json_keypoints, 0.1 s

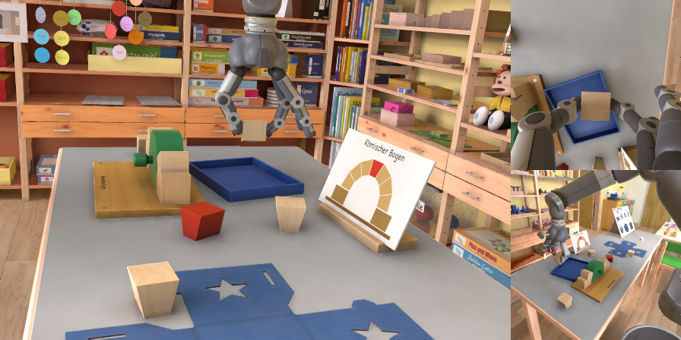R 663 217 837, 1 3 -100, 100 -6 1, 38, tips 0 -32 175, 30 104 172, 0 29 178, -30 105 172. Base. Camera 455 -793 1041, 20 94 -28, 98 -19 7
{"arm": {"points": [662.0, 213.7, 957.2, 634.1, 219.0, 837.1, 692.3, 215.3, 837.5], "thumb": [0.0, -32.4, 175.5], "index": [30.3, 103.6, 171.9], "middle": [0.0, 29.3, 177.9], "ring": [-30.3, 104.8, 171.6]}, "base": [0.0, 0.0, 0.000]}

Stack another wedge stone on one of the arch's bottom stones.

{"arm": {"points": [618.7, 224.2, 969.3, 596.7, 209.7, 850.2, 640.2, 208.5, 850.2], "thumb": [0.0, -10.3, 167.9], "index": [30.3, 95.6, 175.9], "middle": [0.0, -4.8, 164.0], "ring": [-30.3, 99.6, 174.5]}}
